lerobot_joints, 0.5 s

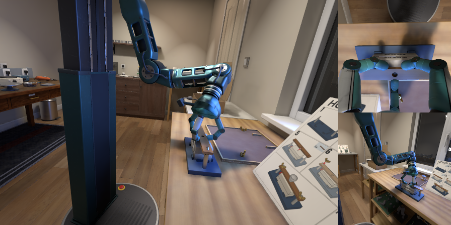R joints -1 13 88 -44 -112 -89, 418 -69 66, -8 -3 -100, 25 97 -5, 35, tips 0 -24 135, 21 12 135, -26 15 134. Torso joints 765. Base. Camera 463 -604 309, -28 92 -29, 94 32 9
{"j1.pos": -1.0, "j2.pos": 13.1, "j3.pos": 88.1, "j4.pos": -43.7, "j5.pos": -111.6, "j6.pos": -88.8, "grip.pos": 24, "thumb_x.pos": 0.0, "thumb_y.pos": -23.6, "thumb_z.pos": 134.7, "index_x.pos": 21.2, "index_y.pos": 12.2, "index_z.pos": 134.9, "middle_x.pos": -25.9, "middle_y.pos": 14.9, "middle_z.pos": 134.5, "t1.pos": 765.0, "forward.pos": 0.0, "left.pos": 0.0, "turn_left.pos": 0.0}

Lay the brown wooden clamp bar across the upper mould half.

{"j1.pos": -0.9, "j2.pos": 14.0, "j3.pos": 85.5, "j4.pos": -43.6, "j5.pos": -111.5, "j6.pos": -88.9, "grip.pos": 14, "thumb_x.pos": 0.0, "thumb_y.pos": -20.9, "thumb_z.pos": 133.9, "index_x.pos": 16.6, "index_y.pos": 14.5, "index_z.pos": 133.6, "middle_x.pos": -17.3, "middle_y.pos": 9.6, "middle_z.pos": 132.2, "t1.pos": 764.8, "forward.pos": 0.0, "left.pos": 0.0, "turn_left.pos": 0.0}
